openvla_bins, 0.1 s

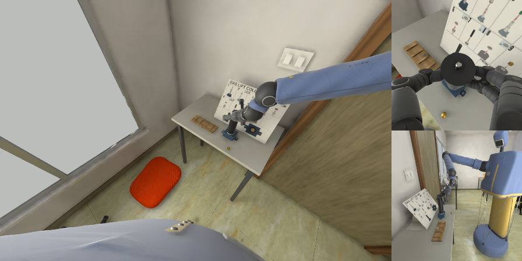R 243 -76 812, 0 0 100, 100 -4 0, 43, tips 0 -35 159, 15 32 160, -15 30 161. Base. Camera 717, 0 -67 -74

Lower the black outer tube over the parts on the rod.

128 128 128 128 128 128 47 128 121 131 128 134 130 128 134 130 128 128 128
